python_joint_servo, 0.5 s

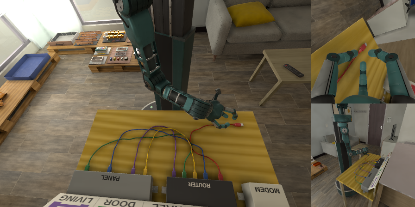R joints -77 2 102 45 -103 16, 25 420 53, -35 71 -62, 64 66 39, 31, tips 0 -24 152, 21 12 152, -21 12 152. Torso joints 616. Base. Camera 454 368 684, -42 -39 -82, -57 82 -10
arm.servo_j([-1.341, 0.043, 1.784, 0.785, -1.797, 0.272])
arm.gripper.move(0.031)
arm.move_thumb(0.000, -0.024, 0.152)
arm.move_index(0.021, 0.012, 0.152)
arm.move_middle(-0.021, 0.012, 0.152)
torso.move(0.616)
base.move(0.000, 0.000, 0.000)

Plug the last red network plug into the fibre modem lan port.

arm.servo_j([-1.378, 0.103, 1.692, 0.777, -1.761, 0.264])
arm.move_middle(-0.020, 0.012, 0.152)
